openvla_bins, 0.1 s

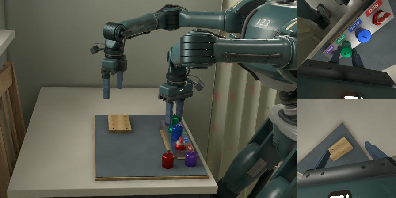R -125 -31 1581, -5 94 34, 31 -31 90, 110. L 84 64 1465, -5 94 34, -75 19 -63, 33. Base. Camera 622, 5 -94 -33

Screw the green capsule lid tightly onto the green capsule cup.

128 128 128 128 128 128 255 128 129 129 128 128 128 37 128 128 128
